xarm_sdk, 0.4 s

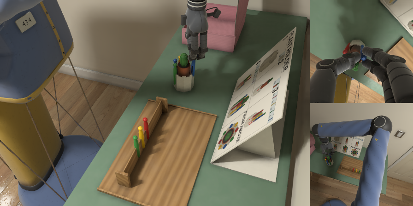R 657 128 160, -2 -2 -100, 48 -88 1, 2, tips 0 -13 177, 15 11 178, -15 12 178. Camera 790 -773 806, -22 68 -70, 97 26 -5
arm.set_servo_cartesian([657.4, 128.2, 160.4, 179.6, 1.3, 28.5])
arm.set_gripper_position(10)
arm.move_thumb(0.0, -12.9, 176.8)
arm.move_index(15.2, 10.9, 178.0)
arm.move_middle(-15.2, 11.8, 178.4)

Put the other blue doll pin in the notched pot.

arm.set_servo_cartesian([656.5, 128.4, 144.1, 179.6, 1.3, 28.5])
arm.set_gripper_position(0)
arm.move_thumb(0.0, -11.5, 176.4)
arm.move_index(15.2, 10.2, 177.3)
arm.move_middle(-15.2, 10.4, 178.0)
